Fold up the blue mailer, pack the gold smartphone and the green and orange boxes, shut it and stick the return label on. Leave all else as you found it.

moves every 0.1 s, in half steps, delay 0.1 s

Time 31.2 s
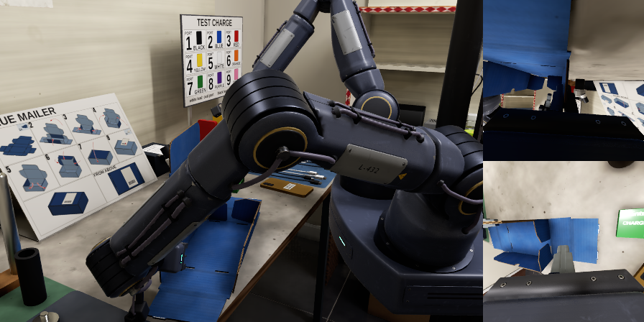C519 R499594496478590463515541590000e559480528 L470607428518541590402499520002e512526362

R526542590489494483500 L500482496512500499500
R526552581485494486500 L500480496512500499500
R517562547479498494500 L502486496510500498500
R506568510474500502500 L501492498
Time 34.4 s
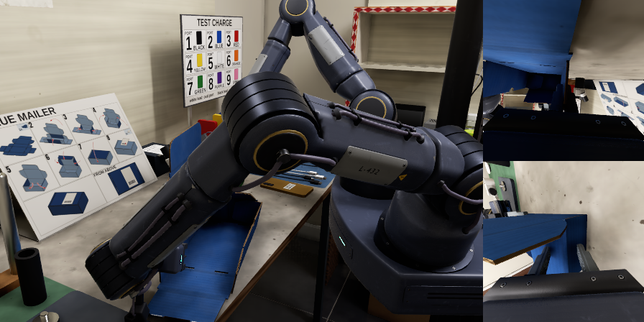C519 R494600472485574435514567573050e541493535 L470607428517539590402499520002e512527361

R487512503546506508500
R489514508545508509500
R489516512545508514497
R487518512545510518492
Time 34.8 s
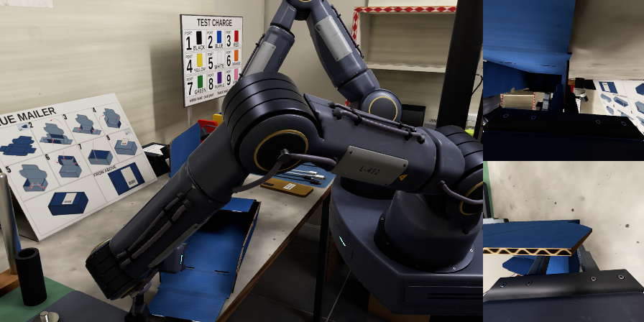C519 R492602472481589459514544588050e541484514 L470607428517540590402499519002e512527361

R487522509542510524500
R487526507540510527484
R488528505536508530500
R487530504535508529495
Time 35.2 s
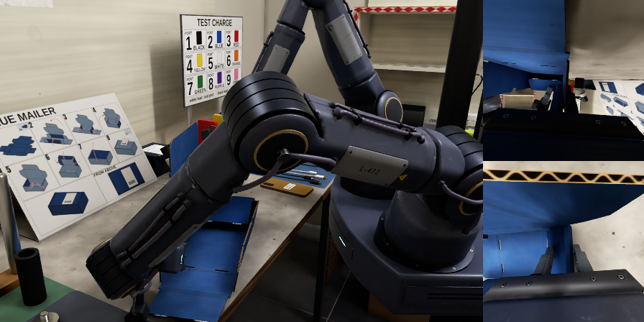C519 R489607473464593490516516597035e542481486 L470607428517540590402499519002e512527361

R487534509528508528500
R487536509521506524490
R492530512511502514500 L501500503497502501500
R495524509504502505490
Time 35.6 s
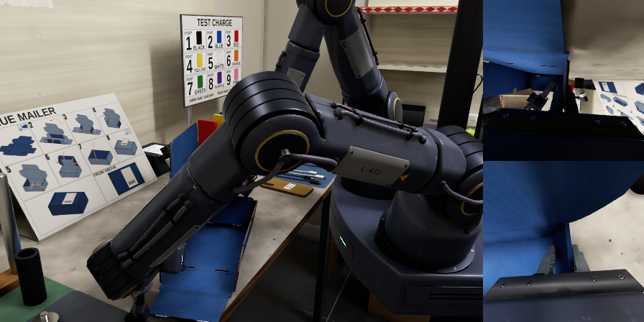C519 R486610473445583509519502598029e544488460 L470607428517540590402498519002e512527361

R499516511504504500490
R499512511503502499490
R499508511503502499490 L504498502
R499506511503504499490
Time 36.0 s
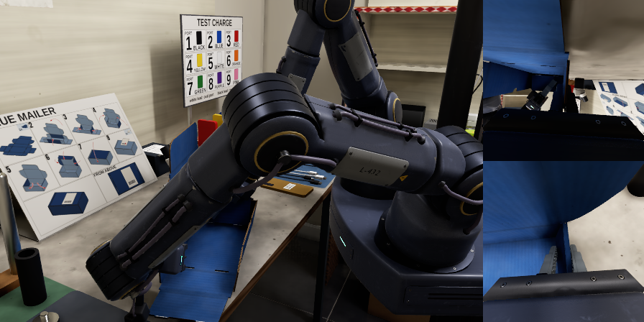C519 R486611474443582509518501598023e543489460 L470607428517540590402498519002e512527361

R499502511504504500490
R501500512504504500490
R501500512503504499490
hold
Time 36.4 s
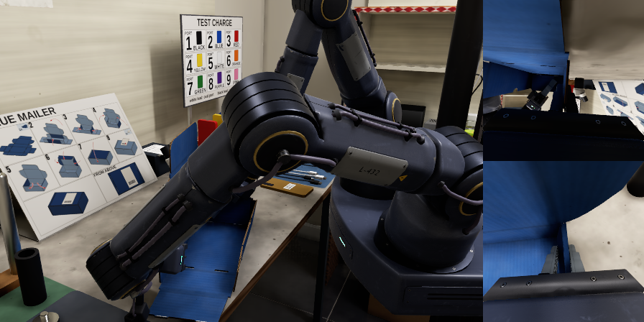C519 R486612474443582509518501598019e542489461 L470607428517540590402498519002e512527361

R501500507
R502500505504504500500
L503500499
hold
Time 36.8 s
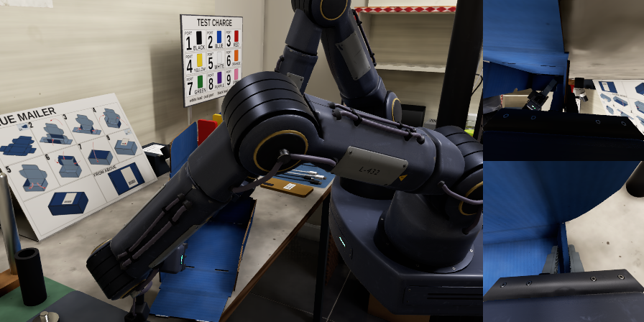C519 R486611475443582509518502598018e542489461 L470607428517539590402498519002e512527361

R501502507
R501508507
R501516507
R501522507
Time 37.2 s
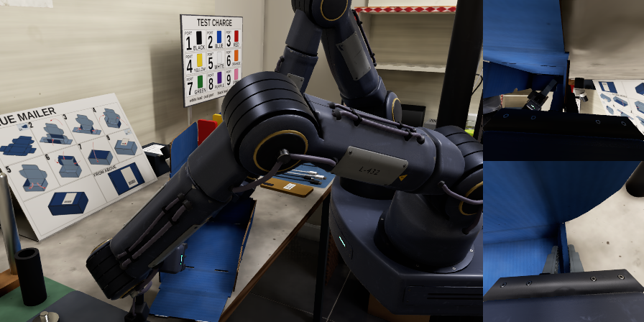C519 R486612475443582509518501598017e542489461 L470607428517540590402498519002e512527361

R502528505
R502534505
R502534505
R503530508504504497491
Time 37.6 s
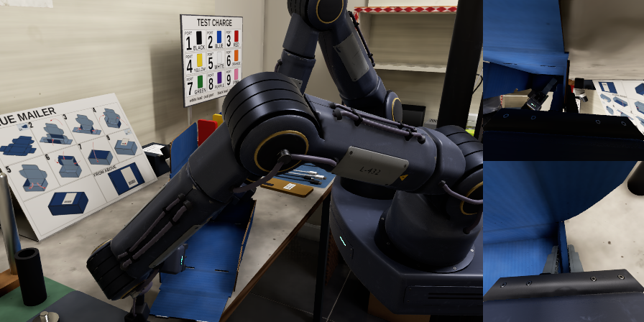C519 R486613475442581509518502598018e540491461 L470607428517540590402498519002e512527361

R504530509505504496491
R504530509506504496491
hold
hold
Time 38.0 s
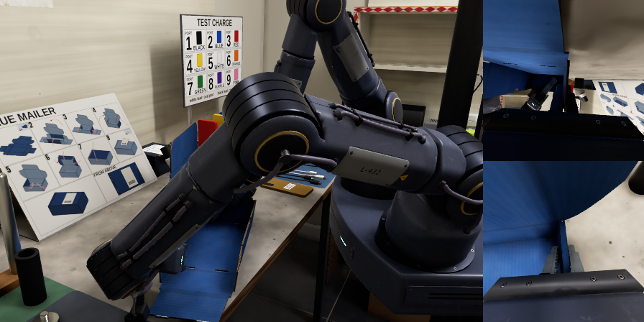C519 R486614475442581509518502598018e539491461 L470607428517540590402498519002e512527361

hold
hold
R504526506
hold
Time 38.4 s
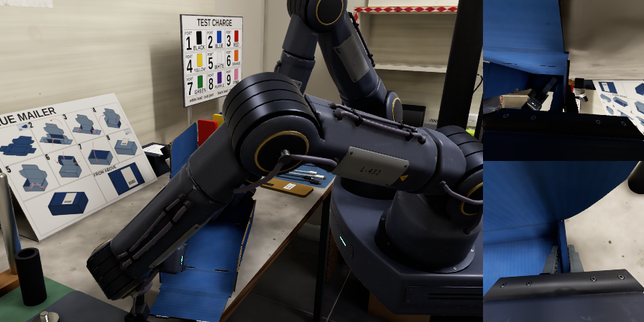C519 R486614475443582509519502598017e540491460 L470607428517540590402498519002e512527361

hold
hold
hold
R502524505504500502490
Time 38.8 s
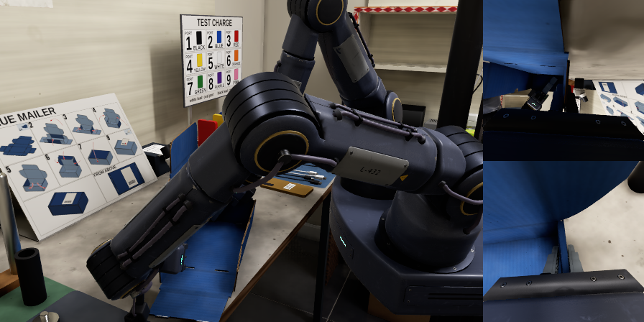C519 R486614475444582510519501598016e540491460 L470607428517540590402498519002e512527361

hold
hold
hold
R501522503503502504493
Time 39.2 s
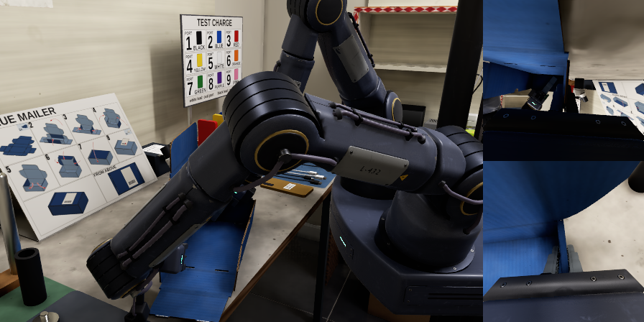C519 R486614475445583510519501598014e540491460 L470607428517540590402498519002e512527361

R500520500503502504495
R500520500503502504495
R500520500503502504495
hold
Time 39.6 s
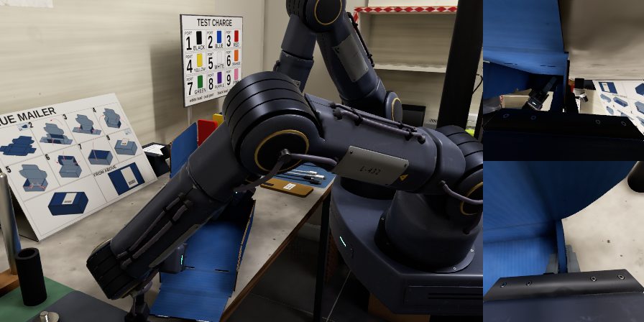C519 R486615476445583510519501598009e539491461 L470607428517540590402498519002e512527361

R500516500
R500510500
R500504500
R500498500
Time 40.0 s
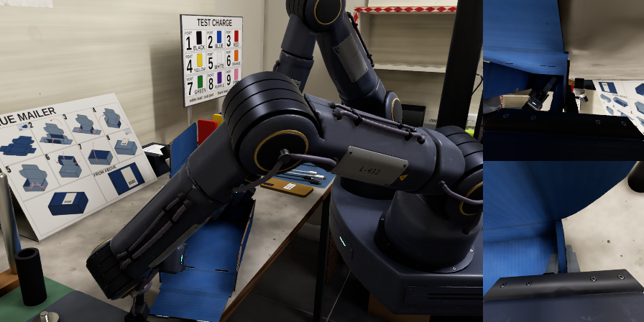C519 R486615476445583510519501598009e540491461 L470607428517540590402498519002e512527361

R500492500
R499488502503502504500
R499490502
R499494502
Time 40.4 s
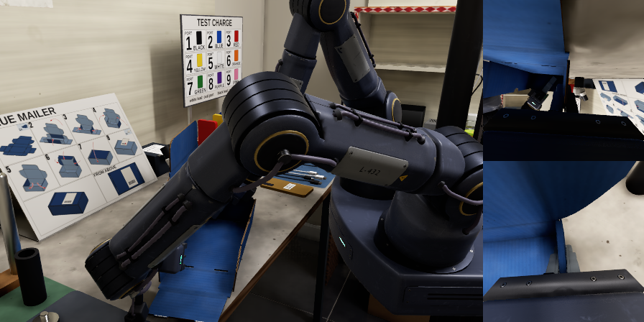C519 R486613475444582511519500598009e541491460 L470607428517539591402498519002e512527361

hold
hold
R499508502499502502508
R500518500
R499522502
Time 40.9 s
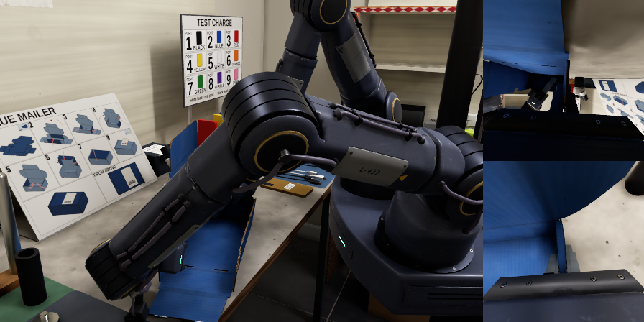C519 R486613475444582511518500598009e541491459 L470607428517539590402498519002e512527361

R499522502
R498526504
R500530504
R500530504
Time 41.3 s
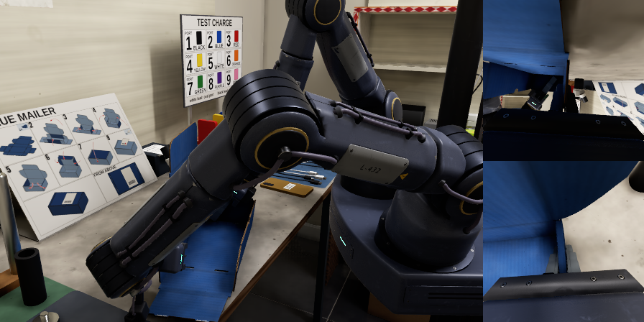C519 R486615475445583509518501598010e539491461 L470607427517541590402498519002e512526361

R498528504
R498526504504502506508
hold
hold
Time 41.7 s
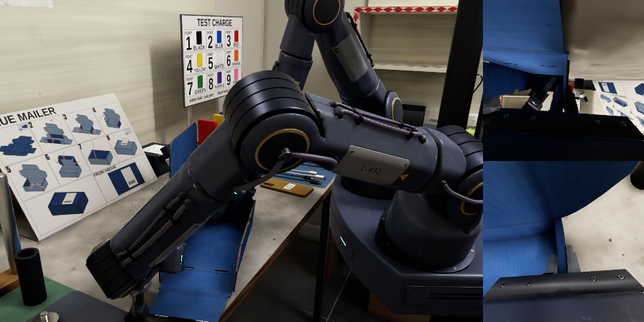C519 R487615475446584509519501598010e539491461 L470607427517540590402498519002e512527361

hold
hold
hold
hold
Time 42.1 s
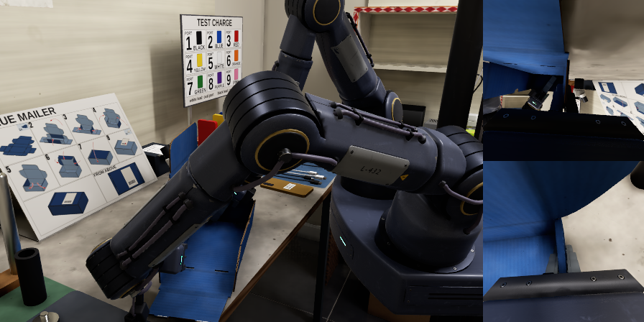C519 R487616475447584509519501598010e539491461 L470607427517540590402498519002e512527361

hold
R496528503504502509504
R495530504
hold
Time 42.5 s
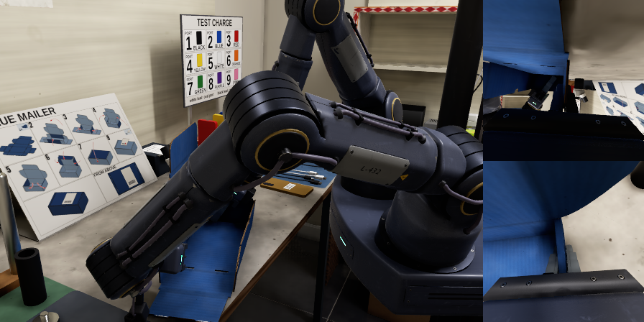C519 R487616475447584509519501598010e539491461 L470607427517541590402498519002e512527361

hold
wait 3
R498522504503502511490
R499514502
R501508503
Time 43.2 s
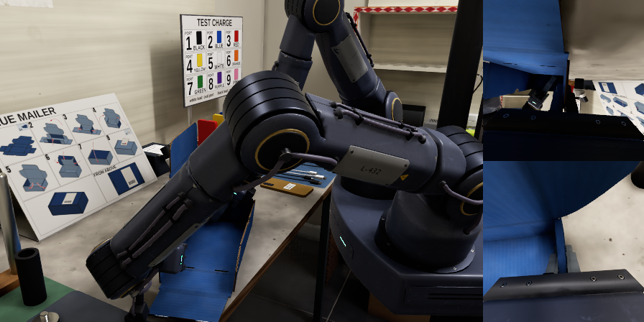C519 R487616475447584509519501598009e539491461 L470607427517540590402498519002e512527361

R502500501
R502500501
hold
hold
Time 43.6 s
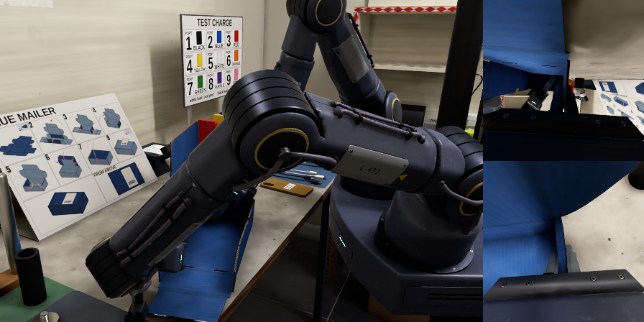C519 R487615475446583510519501598009e540491460 L470607428517540590402498519002e512526361

hold
L504504502498500499515
hold
hold
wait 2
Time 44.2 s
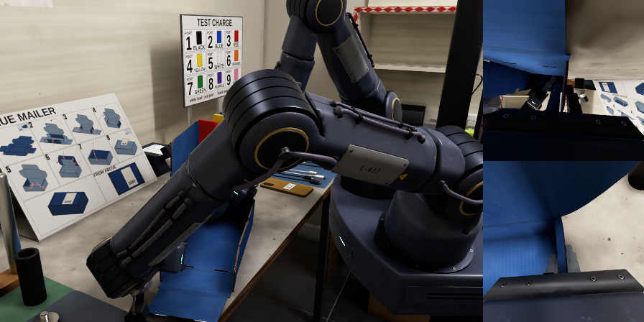C519 R487615475445583510519501598009e540491460 L470607428517540590402498519017e512526361

hold
R504506506503502504500 L498488479
R511504517503506504500 L489470438499502502500
R520504526503508504500 L492456415496510516495
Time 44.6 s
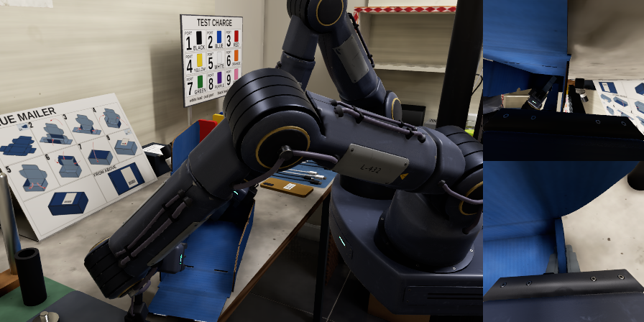C519 R487615475445583511520500598009e540491460 L469606425517541590402498520017e512526361

R524506532502508505500 L508454423491526540500
R519506528 L523458447486540558491
R511506517501502503500 L529462461483548568500
L537470472483550568493
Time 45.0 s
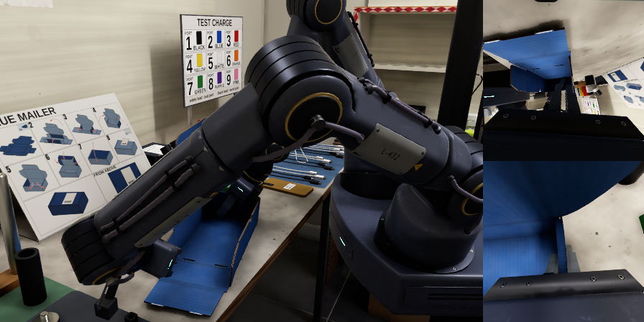C519 R491615480445583513525501597009e540491461 L471598410520551584410476536007e519517357

R502506505503500504500 L544474475482552567500
L562482484481554564500
L583494500482554558500
L602504512480556553500
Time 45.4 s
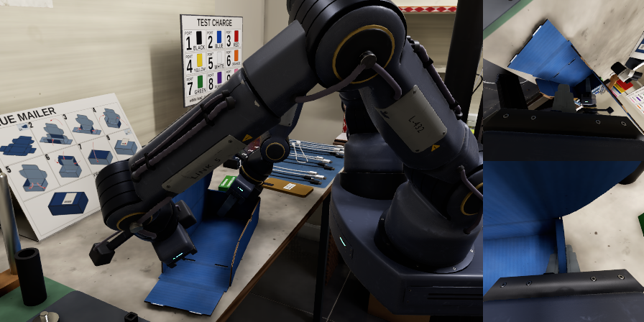C519 R491615480446583514525500597009e540491461 L482593405518573566456446572000e530502356

L608512517479552545500
L611518521479550541500
L608526522481548537500
L582548519485538530500
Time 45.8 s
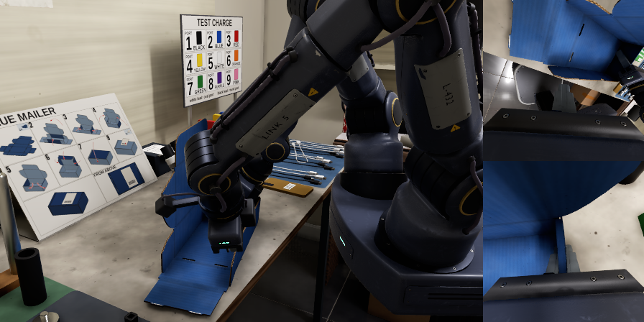C519 R491615480446583514525500597009e540491461 L505596409513587548504451587000e544489358

L537578512490520515500
L486580506
L444552505
L425522515495500502500
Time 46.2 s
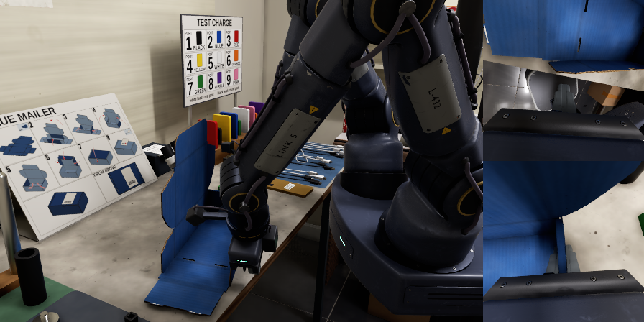C519 R491615480446583514525500597009e540491461 L509610411510591541521458588000e539491360

L422506530487500504500
L438500547479500505500
L457498566477500506500
L486498576474500507500
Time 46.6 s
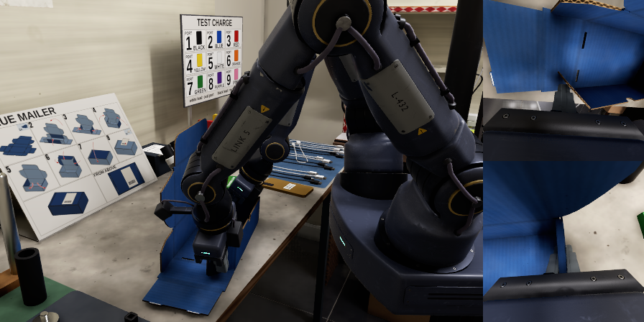C519 R491615480446583514526500597009e540491461 L494612418508595532522467592000e529495369

L514498579473500509500
L536498566473500509500
L551498551476500508500
L544498527482498504500
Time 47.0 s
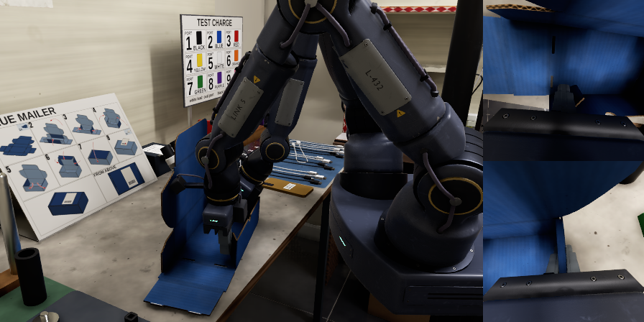C519 R491615480446583514525500597009e540491461 L497612432503599513524487596000e529490393

L526498511
hold
hold
hold
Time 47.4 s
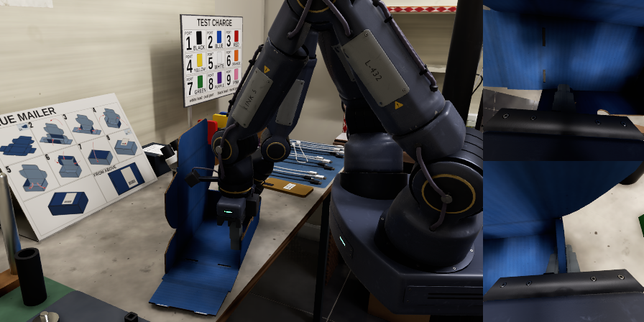C519 R491615480446583513523500597009e540490462 L501612435501600507523493597000e532487402

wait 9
L475486474513500496500
L449470447529500492500
L445454423533500492500
L460446419532500494500
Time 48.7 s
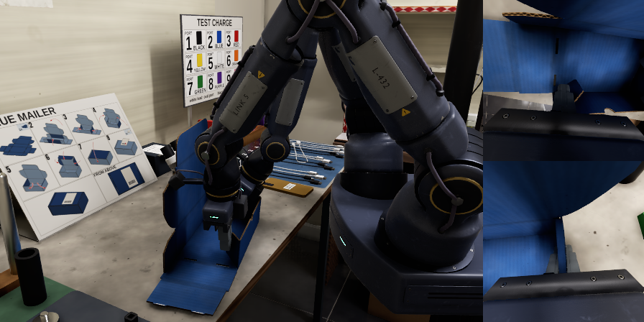C519 R491615480446583513524500597009e540491461 L495608428504598520522480595000e531489390

L460448424541500499500
L448458431551498506500
L426482451555496510500
L408508478550496512500
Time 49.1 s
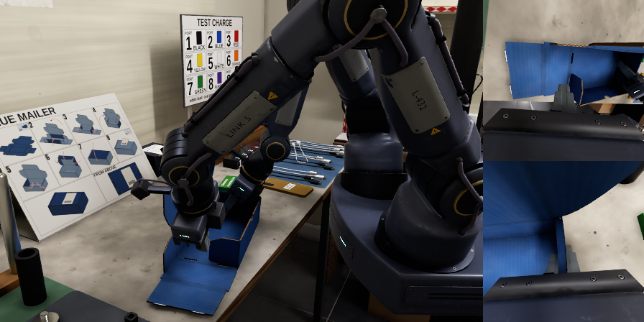C519 R491615480446583514524500597009e540491461 L486599414504590544522456587000e535492363

L397528499539496511500
L400540516529496510500
L430550541519498507500
L464556558511498505500
